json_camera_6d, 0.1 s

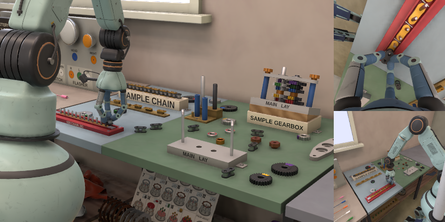R -180 21 1505, -9 97 21, 60 -11 80, 10, tips 0 -19 146, 5 8 142, -8 8 143. Base. Camera 480, -1 -96 -28
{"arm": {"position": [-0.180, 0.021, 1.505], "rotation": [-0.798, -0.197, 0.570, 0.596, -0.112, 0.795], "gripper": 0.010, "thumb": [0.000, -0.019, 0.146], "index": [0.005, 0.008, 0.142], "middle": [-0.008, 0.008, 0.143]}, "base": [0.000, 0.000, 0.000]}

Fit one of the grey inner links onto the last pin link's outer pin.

{"arm": {"position": [-0.180, 0.030, 1.508], "rotation": [-0.795, -0.201, 0.572, 0.599, -0.112, 0.793], "gripper": 0.000, "thumb": [0.000, -0.004, 0.139], "index": [-0.002, -0.001, 0.137], "middle": [0.000, -0.001, 0.137]}, "base": [0.000, 0.000, 0.000]}
